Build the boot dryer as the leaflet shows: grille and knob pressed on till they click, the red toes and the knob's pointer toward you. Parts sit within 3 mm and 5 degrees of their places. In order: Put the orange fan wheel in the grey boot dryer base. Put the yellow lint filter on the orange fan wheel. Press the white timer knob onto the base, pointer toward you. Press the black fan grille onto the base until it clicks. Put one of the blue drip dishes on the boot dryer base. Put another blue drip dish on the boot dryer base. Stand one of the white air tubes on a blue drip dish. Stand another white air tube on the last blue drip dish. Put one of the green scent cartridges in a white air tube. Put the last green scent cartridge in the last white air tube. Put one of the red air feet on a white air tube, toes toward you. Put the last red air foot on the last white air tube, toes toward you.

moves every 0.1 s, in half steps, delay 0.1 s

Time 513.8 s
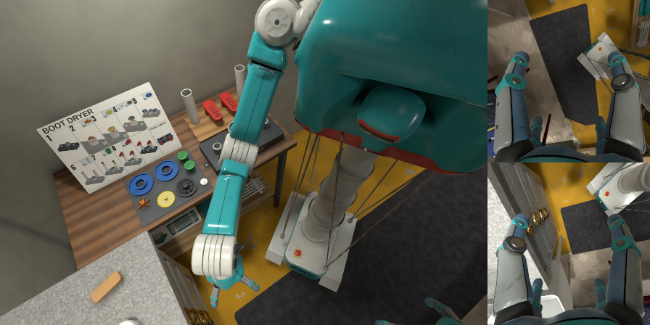C558 R484666275500600500590500456126t500427623i572500623m500572623r428500623e497636343 L573635240500600500410500545126t500573623i573500623m500427623r427500623e650581248

B544506452
B537504456
B530503459
B523502466
B516501475
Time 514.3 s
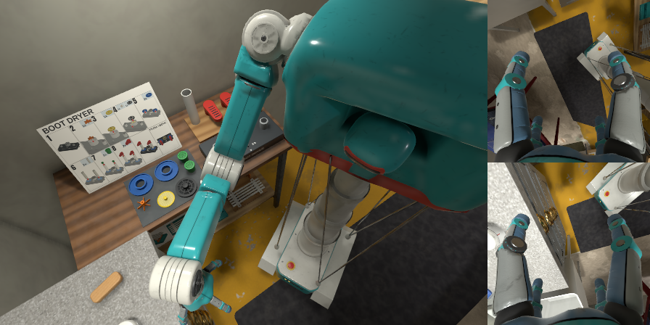C558 R470666267500600500586500448126t500427623i572500623m500572623r428500623e487636333 L555635225500600500415500552126t500573623i573500623m500427623r427500623e632581224

R506498500
R506498500 L506498503 B503499489
B502499490
B501498486
B501498481
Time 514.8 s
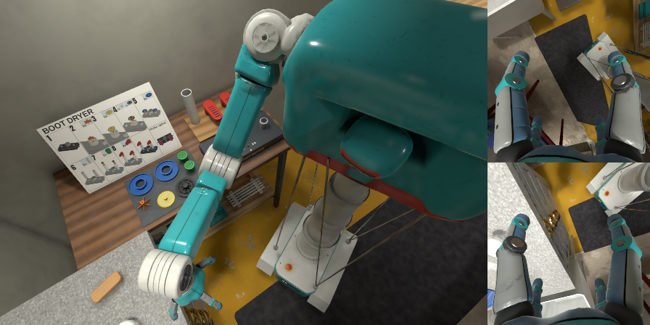C558 R466666270500600500583500444126t500427623i572500623m500572623r428500623e486636334 L549634224500600500417500556126t500573623i573500623m500427623r427500623e624581218

R501500501 B501497476
R500500503 B501496471
L503500503 B502495466
B502494462
B502492458
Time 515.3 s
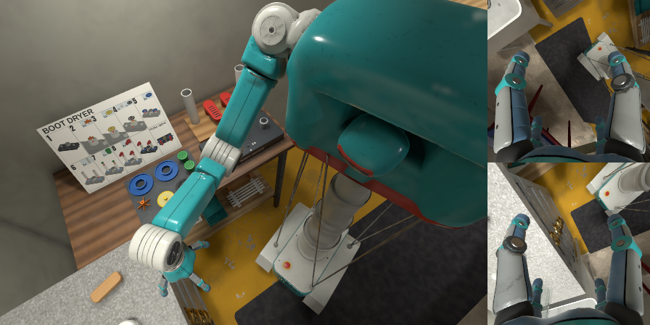C558 R459666282500600500576500435126t500427623i572500623m500572623r428500623e486636342 L537634227500600500424500565126t500573623i573500623m500427623r427500623e612581213

B503491453
B504489450
B503487450
R500500500 L501500498 B502485449
L503500499 B502483443
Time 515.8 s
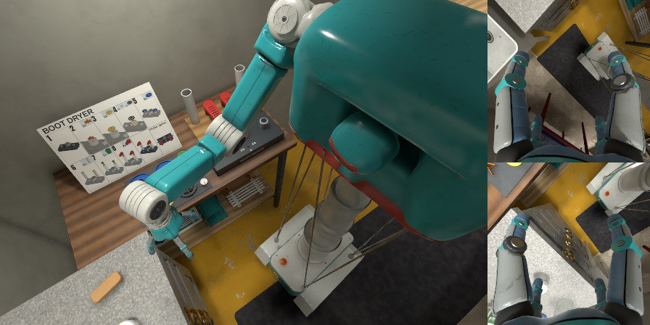C558 R449666304500600500561500421126t500427623i572500623m500572623r428500623e488636358 L514635235500600500439500579126t500573623i573500623m500427623r427500623e586581206

B502480439
B502478438
B502476434
L502500499 B503473432
B504470433
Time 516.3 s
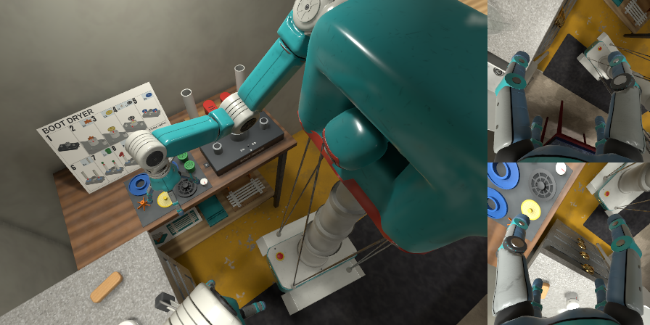C558 R444666337500600500538500407126t500427623i572500623m500572623r428500623e495636377 L488635252500600500463500593126t500573623i573500623m500427623r427500623e550581205

B505467433
B506464432
B508461432
R502500500 B511458436
B511456437
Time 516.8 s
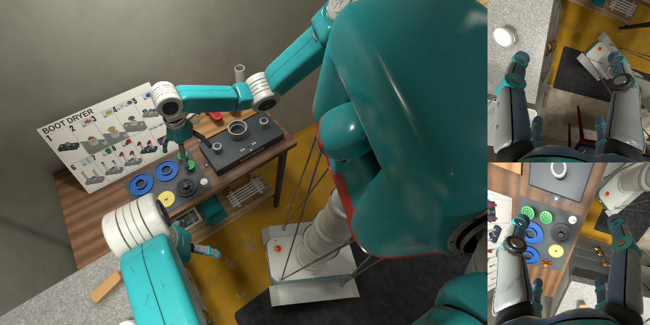C558 R450665375500600500506500400126t500427623i572500623m500572623r428500623e512636397 L464634282500600500494500600126t500573623i573500623m500427623r427500623e509581217

B511454436
B510452438
B510449440
L504500498 B510445441
B509442442
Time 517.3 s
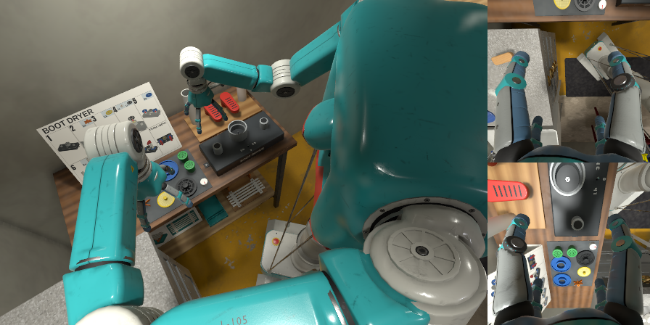C558 R462666407500600500478500403126t500427623i572500623m500572623r428500623e530636411 L449635313500600500523500597126t500573623i573500623m500427623r427500623e470581241

B508438444
B508435447
R500498497 B508431449
B507428451
B506425454
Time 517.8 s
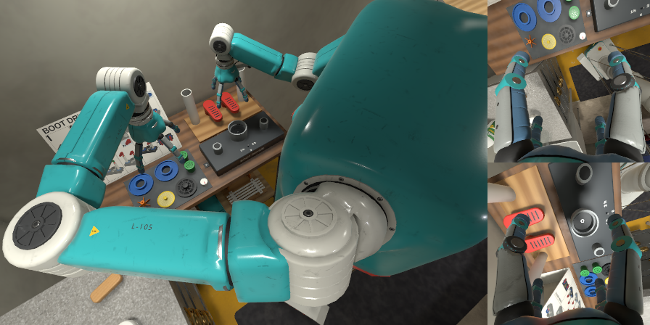C558 R485666436500600500447500415126t500427623i572500623m500572623r428500623e548636418 L442635351500600500553500585126t500573623i573500623m500427623r427500623e441581273

B506422458
B507420457
B508418454
B505418453
B497418445
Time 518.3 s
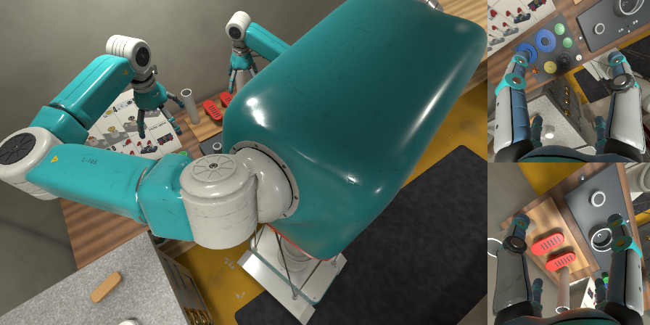C558 R496667451501600500434501425126t500427623i572500623m500572623r428500623e564638421 L438636375501600500566500575126t500573623i573500623m500427623r427500623e426580301

L514492483 B499417434
R504496493 B508415444
R503512521 B508420482
L496502494 B504423492
B501422488
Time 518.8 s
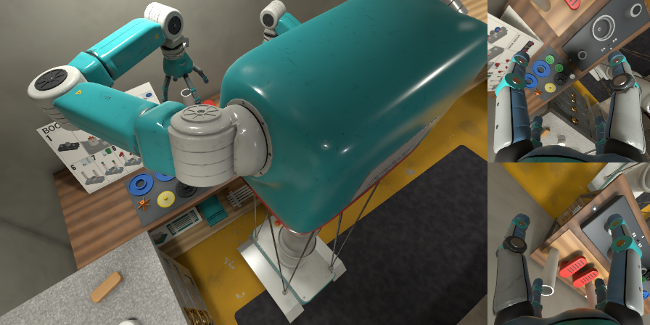C558 R523668467499600499420499440126t500427623i572500623m500572623r428500623e582639421 L452635404500600499580501560126t500573623i573500623m500427623r427500623e421579331

R506492485e481474527 B499421489
Re483474528 B498422497
R504504506 B498423506
B497423510
L498496480
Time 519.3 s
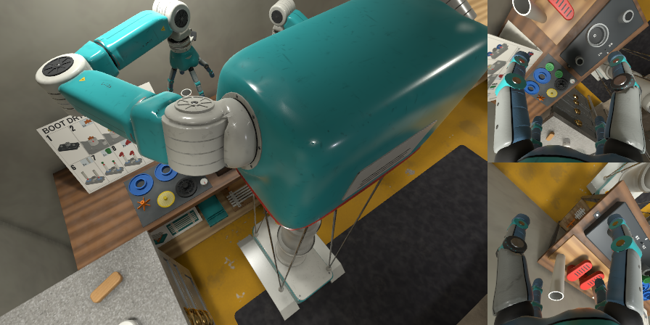C558 R529666468500600500416500445126t500427623i572500623m500572623r428500623e587638422 L455635409500600500584500554126t500573623i573500623m500427623r427500623e420579342

hold
L509498504
hold
hold
hold
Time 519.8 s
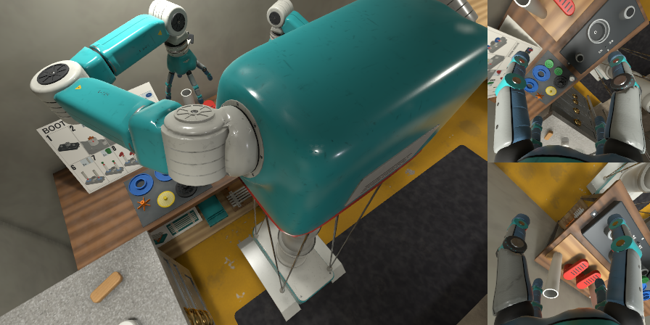C558 R529666466500600500417500445126t500427623i572500623m500572623r428500623e587638422 L455635407500600500583500555126t500573623i573500623m500427623r427500623e421579339

hold
hold
R500498494 L500500494
R504498495500500500500e482474525 B500500500
B507500491
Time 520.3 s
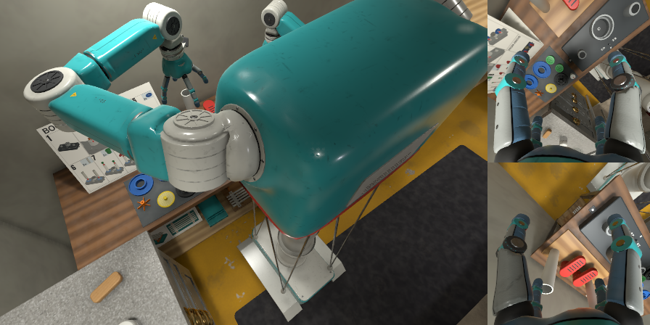C558 R524665464500600500419500442126t500427623i572500623m500572623r428500623e584638422 L452635403500600500582500558126t500573623i573500623m500427623r427500623e420579335

B516499485
B523498482
B521499503
L492500504 B510498516
Re481490506
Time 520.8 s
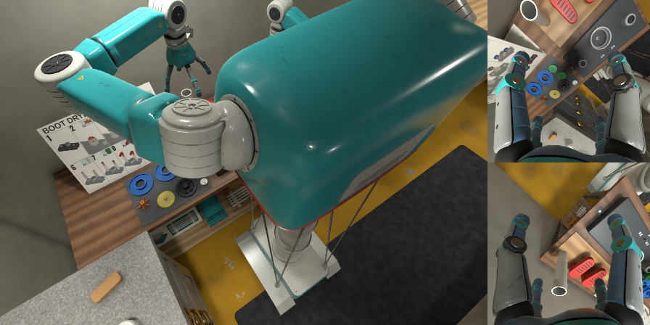C558 R528665471499600501416500446126t500427623i572500623m500572623r428500623e583637430 L453634413499600501584500554126t500573623i573500623m500427623r427500623e416580350

hold
hold
hold
hold
hold
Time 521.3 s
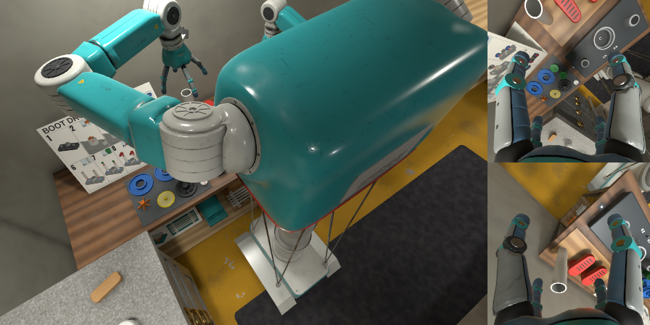C558 R524666473500600500417500445126t500427623i572500623m500572623r428500623e579636432 L450635413500600500583500555126t500573623i573500623m500427623r427500623e417581349

hold
hold
hold
hold
hold
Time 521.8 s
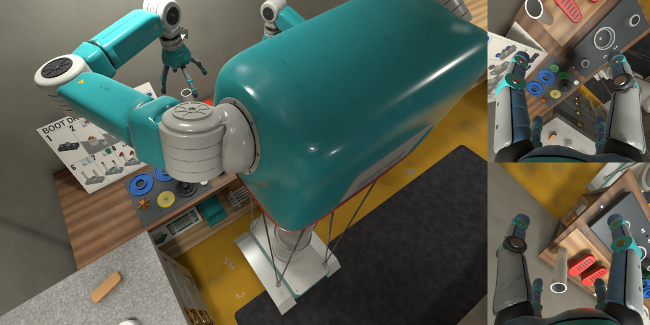C558 R524666473500600500417500445126t500427623i572500623m500572623r428500623e579636432 L450635414500600500583500555126t500573623i573500623m500427623r427500623e417581349

hold
R501496498e499506504 Le499506502
Re503506514 L501496498e499508502
Re511504523 Le499508502
R503494499e516500527 L501494498e499508502
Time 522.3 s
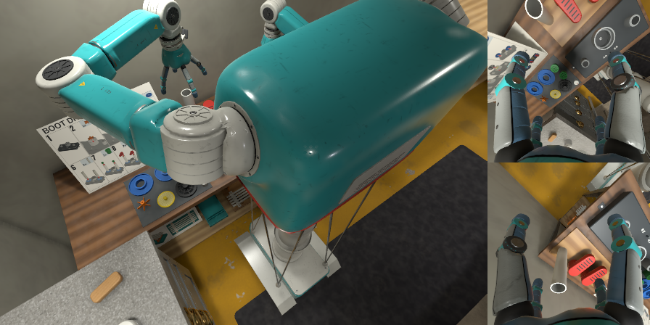C558 R524666473500600500417500444126t500427623i572500623m500572623r428500623e579637433 L450635414500600500583500555126t500573623i573500623m500427623r427500623e417582349

Re517500529 Le499512502
Re516500531 Le501512503
Re514502533 Le501514503
Re512502532 L503496499e501516503
Re512502532 Le501518503
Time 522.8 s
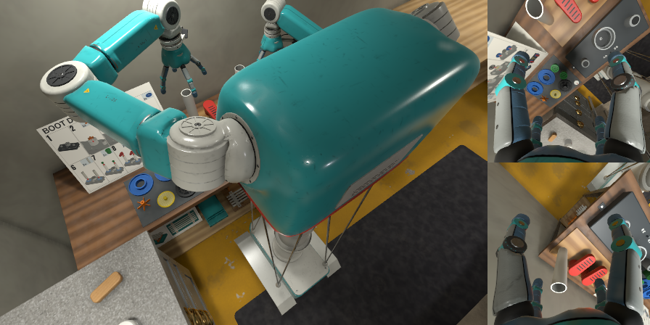C558 R524666473500600500417500445126t500427623i572500623m500572623r428500623e584637441 L449635414500600500583500555126t500573623i573500623m500427623r427500623e417584349

Re510502531 Le501518503
R503496499e510502531 Le501518503
Re509502529 Le501518503
Re507502528 Le503520503
Re505502527 L501496496e503520503
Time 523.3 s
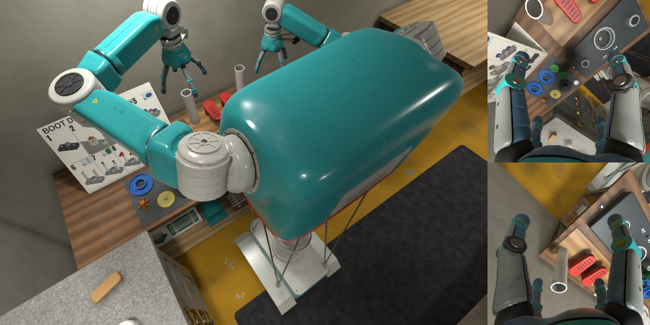C558 R524666473500600500417500444126t500427623i572500623m500572623r428500623e587638449 L450635414500600500583500555126t500573623i573500623m500427623r427500623e417589350

Re504502525 Le503520503
Re505500523 Le503520503
Re503500520 L503496499e505520504
Re503500520 Le505520504
Re501502520 Le505520504
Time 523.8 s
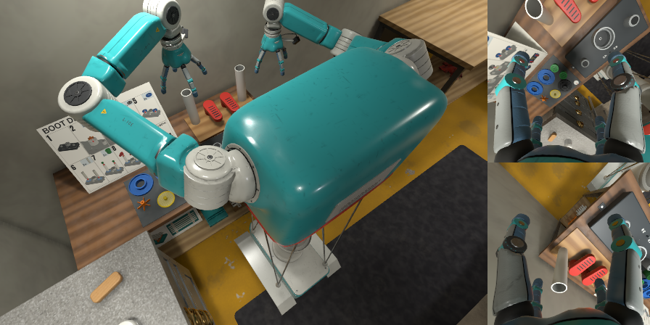C558 R524665473500600500417500445126t500427623i572500623m500572623r428500623e589639456 L450635414500600500583500555126t500573623i573500623m500427623r427500623e418595351

Re500504517 Le505522504
Re501502515 L501496496e505522504
Re502502513 Le505522504
Re500504513 Le505520504
Re498504512 Le507520505
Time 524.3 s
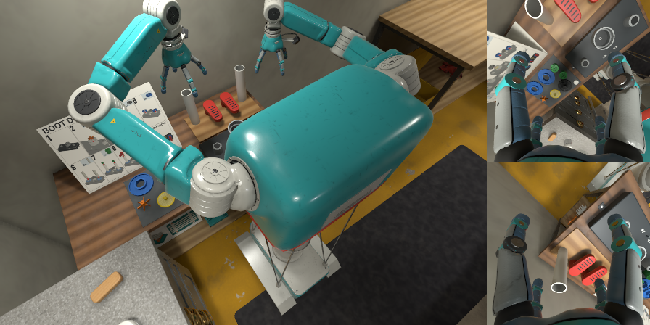C558 R524665473499600500417500445126t500427623i572500623m500572623r428500623e590639461 L450635414500600500583500555126t500573623i573500623m500427623r427500623e419600351

Re499504510 Le507522505
Re497504509 Le507520505
R501498498e497506508 L503498497e507520505
Re497506508 Le507520505
Re497506508 Le507520505
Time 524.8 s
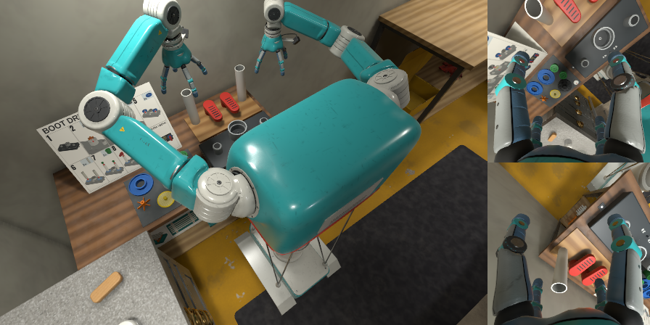C558 R524666473499600500417500445126t500427623i572500623m500572623r428500623e590641463 L450635414500600500583500555126t500573623i573500623m500427623r427500623e421606353

Re498506506 Le507518505
Re499504504 Le505514504
R501498498e497502503 Le503512503
Re499502502 L501500496e503512503
Re499502502 Le504510501
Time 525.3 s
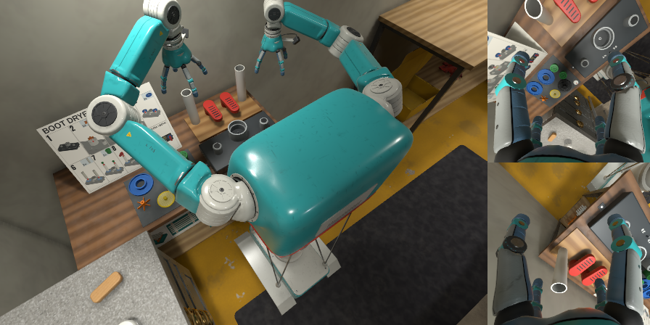C558 R524666473500600500417500444126t500427623i572500623m500572623r428500623e589642465 L450635414500600500583500555126t500573623i573500623m500427623r427500623e422610354

hold
hold
hold
hold
hold
